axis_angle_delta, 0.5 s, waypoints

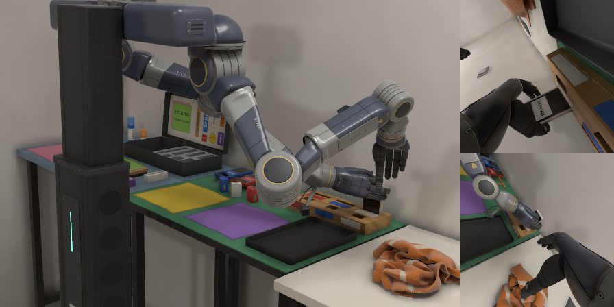R 388 -456 204, 0 0 -100, 86 50 0, 96, tips 15 -12 123, 21 106 124, 4 106 125, -13 107 122, -28 104 102. L 586 -299 101, 97 1 -25, -1 100 -1, 62, tips 15 -8 124, 24 -84 125, 6 -84 125, -10 -43 56, -22 -42 51. Base. Camera -834 -1268 628, 65 72 -25, 74 -67 2

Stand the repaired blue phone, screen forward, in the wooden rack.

right position: 0.0 0.0 0.0; thumb: 0.0 0.0 0.0
left position: 0.0 0.0 0.0; gripper: 7.3; thumb: 0.0 0.5 0.0; index: 0.0 -0.5 0.0; middle: 0.0 -0.6 0.0; ring: 0.0 0.2 0.7; little: 0.0 0.1 0.3
base: 0.0 0.0 0.0
